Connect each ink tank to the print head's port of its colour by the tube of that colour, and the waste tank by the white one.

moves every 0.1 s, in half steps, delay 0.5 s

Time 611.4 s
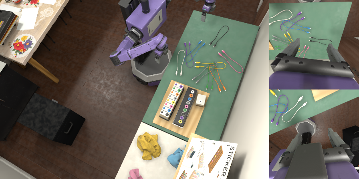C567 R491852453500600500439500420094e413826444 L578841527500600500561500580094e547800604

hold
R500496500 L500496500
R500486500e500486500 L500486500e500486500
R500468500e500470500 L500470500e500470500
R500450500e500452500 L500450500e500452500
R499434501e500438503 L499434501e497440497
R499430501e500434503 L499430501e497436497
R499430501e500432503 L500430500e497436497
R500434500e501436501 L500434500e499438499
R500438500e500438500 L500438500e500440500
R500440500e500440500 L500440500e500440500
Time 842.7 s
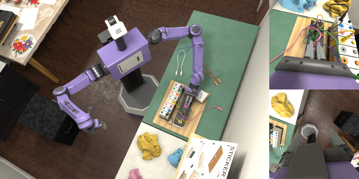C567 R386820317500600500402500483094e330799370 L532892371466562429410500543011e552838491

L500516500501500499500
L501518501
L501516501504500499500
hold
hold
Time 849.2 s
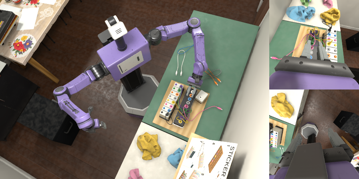C567 R386820317500600500402500483094e331799370 L536864378466562429410500543024e551831501

L611458411457476447500e508498455
L604440407451482441500e508492449
L587422403446492436500e506488445
L562410405443504430500e507482442
L526406408444520427500e507482437
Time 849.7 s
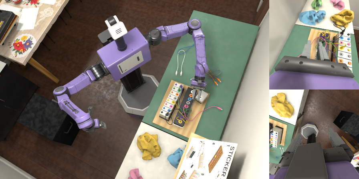C567 R386820317500600500402500483094e331799370 L549863368486558419407520530024e552831496

L488414416451536423500
L451434426462554421500e500480435
L422466439478566420500e496474433
L407508455496576419500e493468430
L406554475519580417500e490466433
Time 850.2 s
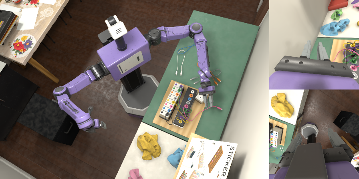C567 R386820317500600500402500483094e330799370 L567852351511530405421560510024e554829485

L425594498539576415500e487460436
L458626522557568415500e484456438
L502642547573556414500e483456443
L551640567583542413500e481456444
L594624582588526413500e479458451
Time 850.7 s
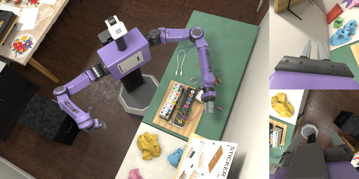C567 R386820317500600500402500483094e330799370 L557843338484510402465592515024e553824473

L628598592587512414500e478456455
L650564595581500417500e478458458
L657532594573492419500e479462465
L651502587562486426500e480466469
L634484578552484436500e483472475
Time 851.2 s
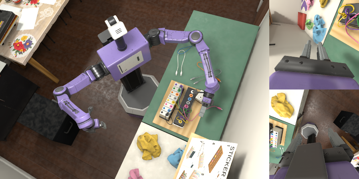C567 R386820317500600500402500483094e330799370 L552865343466559427527581552024e550817463

L611474564540484446500e485476481
L584472547529486460500e489484485
L554478529517492474500
L528488515509496486500
hold
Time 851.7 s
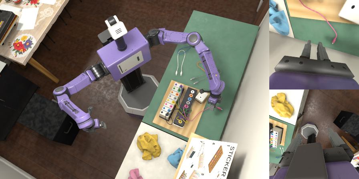C567 R386820317500600500402500483094e330799370 L579876360506594466555526580024e546810456

hold
hold
L500530500
L500562500
L499608501
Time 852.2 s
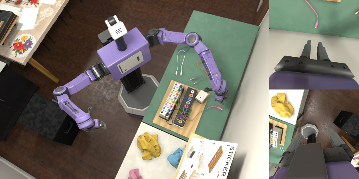C567 R386820317500600500402500483094e330799370 L592871368529594482552501586024e545808455

L500636500
L500644500e502558479
L500632500e502562476
L499602501
L499574501
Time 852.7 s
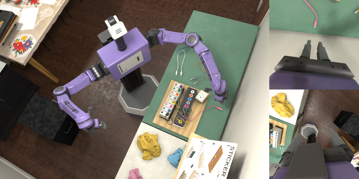C567 R386820317500600500402500483094e330799370 L592878368529594482552500586024e545810454

L499546501
L500528500
hold
L500508500
hold
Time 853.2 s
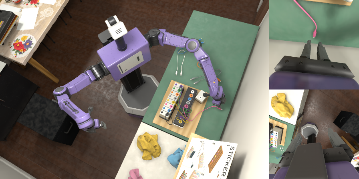C567 R386820317500600500402500483094e330799370 L592900368529594483552500586024e545820450

hold
hold
hold
hold
L500516500
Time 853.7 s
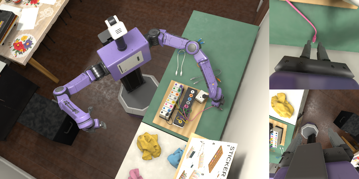C567 R386820317500600500402500483094e330799370 L592904368529594482552500586024e545822449

L500532500
L500546500
L501546499
L501538499
L500528500
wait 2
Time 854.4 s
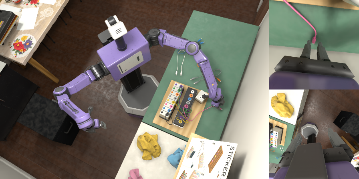C567 R386820317500600500402500483094e330799370 L592909368529594482552500586024e545824448

hold
hold
L500502500500500500476
hold
hold
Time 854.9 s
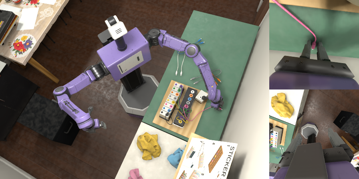C567 R386820317500600500402500483094e330799370 L592913368529594482552500586024e544826447

hold
hold
hold
L500474500
L496442498501504501500e508472517
L483404494505516506500e509458524
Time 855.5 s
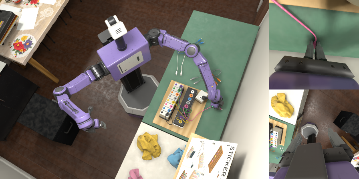C567 R386820317500600500402500483094e330799370 L592913368529594482552500586011e544826447

L465380489508530512500
L451382485513546518500
L440394482519558521500
L433410480523566522500
L427422477526570522500
L425428477529572520500
L422430477530572518500
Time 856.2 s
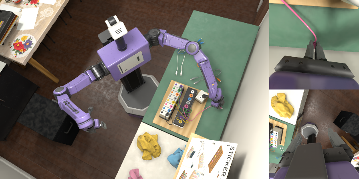C567 R386820317500600500402500483094e331799370 L590900367525595482559500581011e545820450

L420434478532572514500
L420434478532570511500
L420438481532570508500
L421438483534570507500
L420442484535570503500
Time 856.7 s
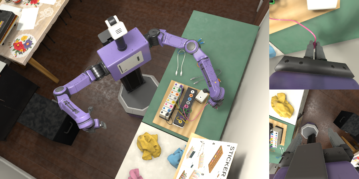C567 R386820317500600500402500483094e330799370 L577884363506599490587499550011e541817444

L420444487534570499500
L417446487534570496500
L415448491533570491500
L415452494533570489500e453484473
L415458497532570487500
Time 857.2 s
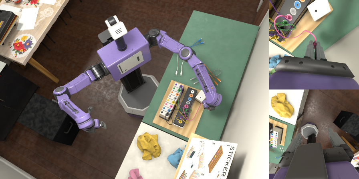C567 R386820317500600500402500483094e331799370 L563872359500600510600500507011e529816430

L415462499530570486500
L414468501529570481500
L411474506526570478500
L410480509525570477500
L410486515524570475500e498466510
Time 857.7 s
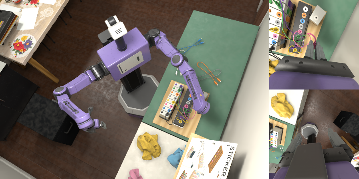C567 R386820317500600500402500483094e331799370 L546862357515594530591499458011e518814422

L413492518521570473500
L414496522518570472500
L415500526514570471500
L417502533513570469500
L418506538508570468500
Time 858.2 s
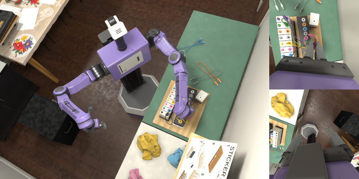C567 R386820317500600500402500483094e331799370 L531857357539586533567499425011e516806423

L420510543506570468500e499466517
L424514548503570468500e501470516
L429516552500568467500e502476514
L431520555497568467500
L433522557494568467500
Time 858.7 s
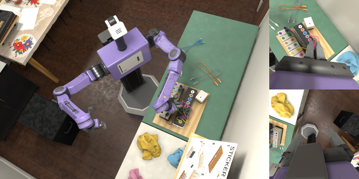C567 R386820317500600500402500483094e331799370 L515857361566573518527499404011e517801425

L433522557493570469500
L433528557488570470500e493496498
L434536555487568471500e486504488
L447558543487558477500e483524475
L463574528489546483500e481538468
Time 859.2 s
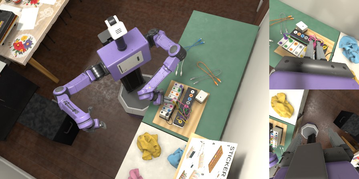C567 R386820317500600500402500483094e330799370 L501859370581556485482499402011e517796428

L482574513493530490500e486544470
L496562501e492542477
L503542497e498530486
L504528499e500522492
Le502514496
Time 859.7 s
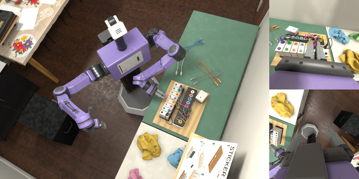C567 R386820317500600500402500483094e330799370 L490866380576538447443500418011e515798426

L503508500
hold
hold
hold
hold
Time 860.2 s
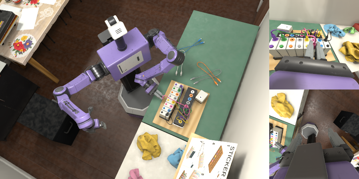C567 R386820317500600500402500483094e330799370 L489876380571535439435500424011e514803423

hold
L507506493499500499500
L518510484
L538512468
L554510453499500496500e552534521
L566506445e558534528
L569504442497500494500e555534528
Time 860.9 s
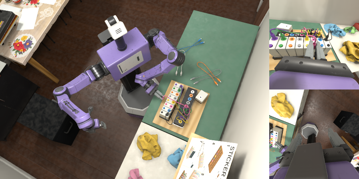C567 R386820317500600500402500483094e330799370 L489876380571535439435500424011e514804423

L556508454e542526522
L538514468
L522518482
L509516492
L504514496
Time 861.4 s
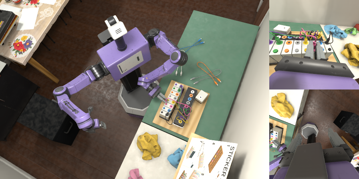C567 R386820317500600500402500483094e330799370 L497878373572533439435501424011e522809426

L501516499
L500516500
L500516500501500501500
L501514501
L501512501503500503500
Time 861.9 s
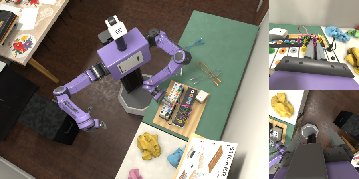C567 R386820317500600500402500483094e330799370 L503880368572531439435501424011e525812427

hold
hold
hold
L501518501504500504500
L501526501
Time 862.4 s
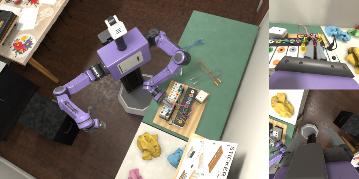C567 R386820317500600500402500483094e330799370 L503882368572531438435501424011e525813426

L501532501505500506500
L501536501
hold
hold
hold
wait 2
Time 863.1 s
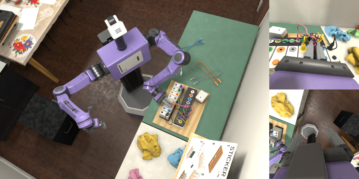C567 R386820318500600500402500483094e330799370 L503883368572530438435500424011e524814426

hold
L500512503505500506500e507506505
L500502503504500502500e507502505
L500498503
L498496504
L498494504500500500500
hold
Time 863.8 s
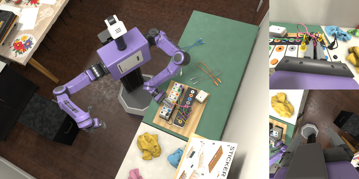C567 R386820318500600500402500483094e330799370 L503884367572530438435500424011e524815426

hold
hold
hold
L498494504500498500510
hold
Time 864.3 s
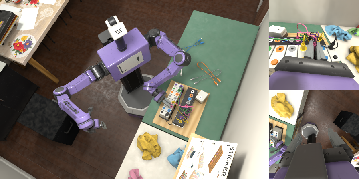C567 R386820317500600500402500483094e330799370 L503884367572532438435501424011e525814426

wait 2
L493496504
L482488513
L468480527
L457472536e476480489
L457472536e476478489
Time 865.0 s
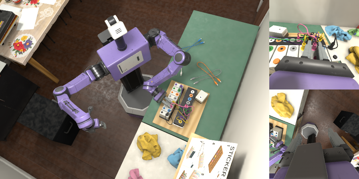C567 R386820317500600500402500483094e330799370 L503883368572532439435501424021e525814426

L468478530
L478484520
hold
hold
hold
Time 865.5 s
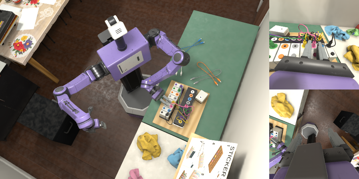C567 R386820317500600500402500483094e330799370 L498880372572532439435501424021e522811425

hold
hold
hold
hold
L519484518505496506504
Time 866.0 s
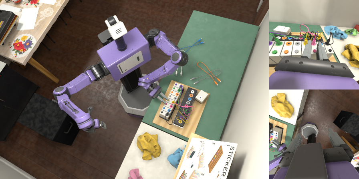C567 R386820317500600500402500483094e330799370 L495878375572532439435501424021e520809424

L538468536512490513500e556476552
L560454556522480526500e590468589
L574448571529472541500e607472619
L582452580533466551500e614484642
L583456584534462558500e607494654
L584466588534460561500e595510662
L585476590531460564500
L585488593528460566500
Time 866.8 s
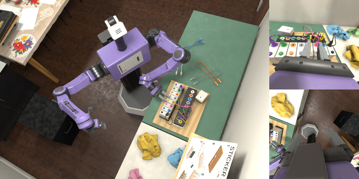C567 R386820317500600500402500483094e330799370 L502873381573544447441501419025e530805434

L585498593524460568500
L584510591521460567500
L583520590517458569500
L580532587514458569500
L574542584510458570500
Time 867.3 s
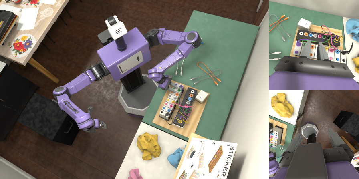C567 R386820317500600500402500483094e330799370 L518867397558578477462501407025e548807464

L569556578507460570500
L564566572503460571500
L560576565500460571500
L556584557496460569500
L549592550493460569500
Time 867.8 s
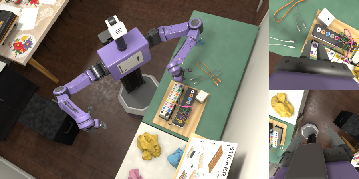C567 R386820317500600500402500483094e330799370 L531869412526596496485500401025e552817493

L543596544489460567500
L538598538486462562500
L535594533484464553500
L529580525487474536500
L523562519492484521500
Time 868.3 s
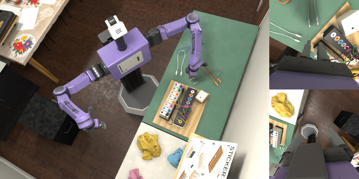C567 R386820317500600500402500483094e330799370 L543882425481598499510500401025e548827510

L515540513
L510526507498496504500
hold
hold
hold
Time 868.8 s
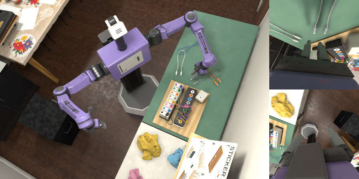C567 R386820317500600500402500483094e330799370 L549899431449585483532500405025e546831515

hold
hold
hold
hold
L500516500500502503500
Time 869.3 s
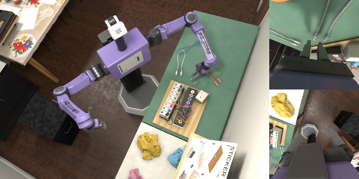C567 R386820317500600500402500483094e330799370 L551904432447583481534500406025e546831515

L500532500497502506500
L501544499497502508500
L501546499497500508500
L501538499
L500528500
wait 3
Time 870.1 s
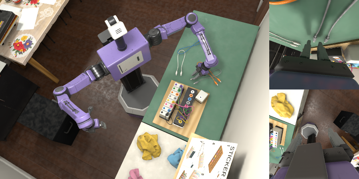C567 R386820317500600500402500483094e330799370 L551908432445581481533500406025e547831512

hold
L500504500500500500475
hold
hold
hold
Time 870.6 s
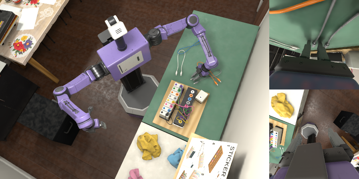C567 R386820317500600500402500483094e330799370 L551912432443580480533500406025e548831510

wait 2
L500474500
L497444506500500497500
L486414529503502492500
L472404561505502485500e449510596
L456432603510504475500
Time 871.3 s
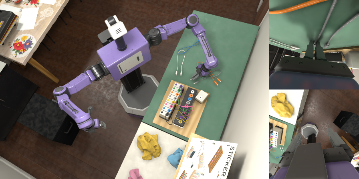C567 R386820317500600500402500483094e330799370 L551912432443580480534500406011e548831510

L453468635513506464500
L469496659516506455500
L493506670516508453500
L525500672518508451500
L554488671518508451500
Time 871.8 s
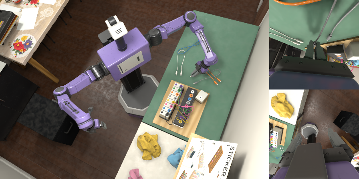C567 R386820317500600500402500483094e330799370 L548900438448583481533499406011e542832522

L580470658518508451500
L600450641516508450500
L613424616516508450500
L620400588516506450500
L621378557515506451500e501496499
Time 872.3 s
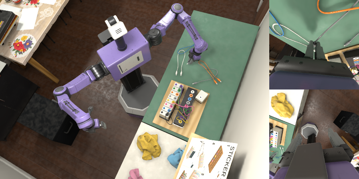C567 R386820317500600500402500483094e331799370 L547899468474596491529499404011e519835544

L619362532513506452500
L614354509513508452500
L609348492512508451500
L601344480512508451500
L595340473509508451500
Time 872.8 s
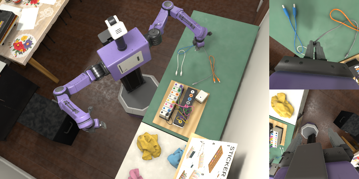C567 R386820317500600500402500483094e330799370 L569883490508600501524499403011e507835550

L586336467509508451500
L580332459508508452500
L571330456508508452500
L564328452506508451500
L557326450508508449500
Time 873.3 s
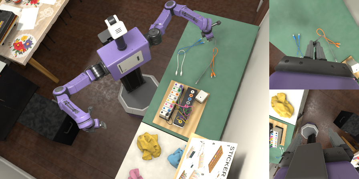C567 R386820317500600500402500483094e330799369 L587858489535594507519500402011e516832546

L552324447508508449500
L545326445506508451500
L539330442505508452500
L532346446503506459500
L525364453503504468500e557482412
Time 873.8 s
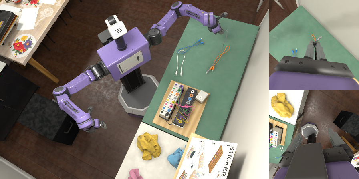C567 R386820317500600500402500483094e330799369 L600827481561579509514500401011e529828537

L517396462
L511426474
L508452482
L506470489
L503484494500500497500
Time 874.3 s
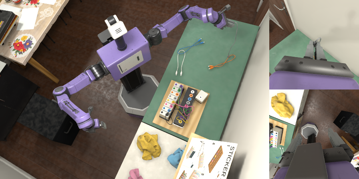C567 R386820317500600500402500483094e330799369 L608797472581558508510500400011e542824522

hold
hold
hold
hold
hold
